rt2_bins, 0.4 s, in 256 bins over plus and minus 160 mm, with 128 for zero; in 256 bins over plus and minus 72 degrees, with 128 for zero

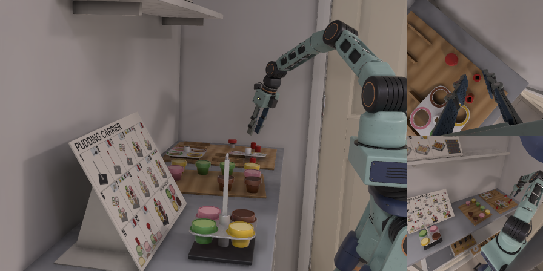R 412 -615 94, 28 -21 -94, -61 -79 0, 38. Base. Camera 368 1407 474, 13 -97 -20, -99 -14 3

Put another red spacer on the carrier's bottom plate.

0 128 128 117 128 128 128 185 128 128 128
